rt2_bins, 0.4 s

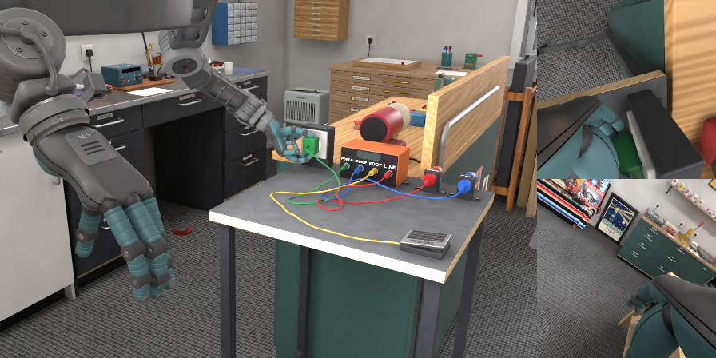R 360 -291 248, 0 0 -100, 100 0 0, 96, tips 15 -12 123, 21 106 124, 4 106 125, -13 107 122. L -36 748 76, 90 44 -3, 0 6 100, 43, tips 9 -19 123, 23 -76 126, 4 -78 125, -10 -43 56. Base. Camera 760 -609 508, -54 78 -33, 82 58 1

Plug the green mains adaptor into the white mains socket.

0 128 128 128 128 128 128 0 128 128 128 128 128 128 128 128 128 128 128 128 131 120 126 131 127 128 182 128 128 128 128 128 128 128 128 128 128 128 128 128 128 128
